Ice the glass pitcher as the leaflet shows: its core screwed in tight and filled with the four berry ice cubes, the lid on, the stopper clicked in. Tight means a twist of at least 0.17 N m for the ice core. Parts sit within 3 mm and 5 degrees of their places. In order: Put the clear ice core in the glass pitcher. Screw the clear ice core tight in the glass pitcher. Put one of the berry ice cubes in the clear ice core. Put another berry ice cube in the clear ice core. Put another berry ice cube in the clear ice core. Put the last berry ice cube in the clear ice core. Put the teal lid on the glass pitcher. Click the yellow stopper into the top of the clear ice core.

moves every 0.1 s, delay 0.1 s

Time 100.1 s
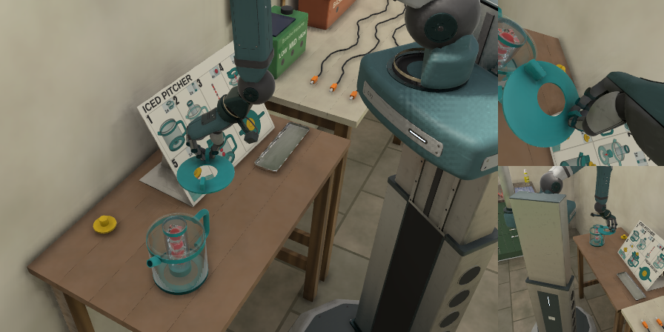C541 R476691476500597522400500500004t516537624i522556625m504556625e509551469

R471495452498488500500
R473502451498489500500
R477509453499490500500
R481513458499491501500
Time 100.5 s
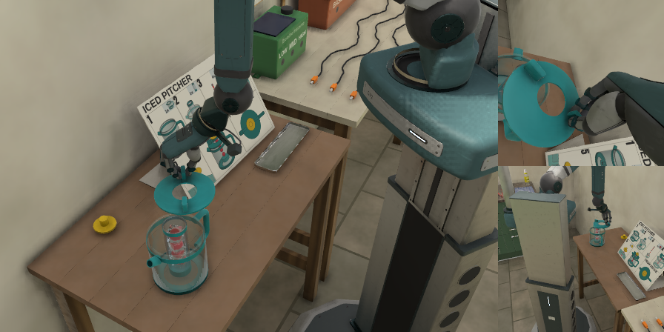C541 R464689457497598521401501484004t516537624i522556625m504556625e507549455

R487515469499493501500
R492513480499496500500
R497508490
hold
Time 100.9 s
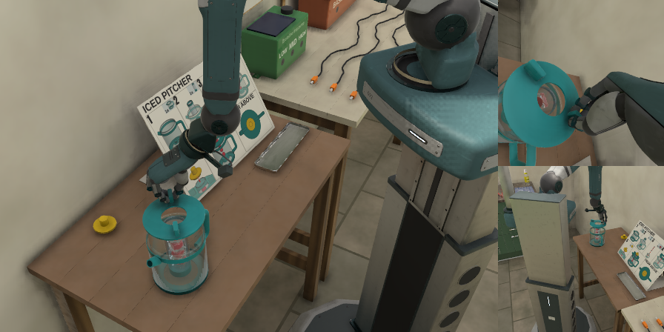C541 R459695447495598520403500475004t516537624i522556625m504556625e503555447

hold
hold
hold
R499505499500500502500
R499511499500499503500
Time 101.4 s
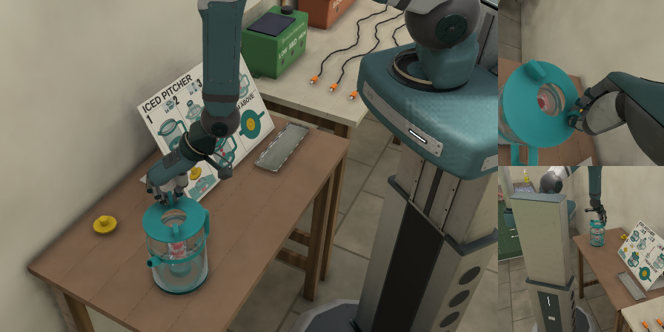C541 R459695446495598519403500475004t516537624i522556625m504556625e503556446

R500515500
R500515500500500501500
R500515500
R500514500
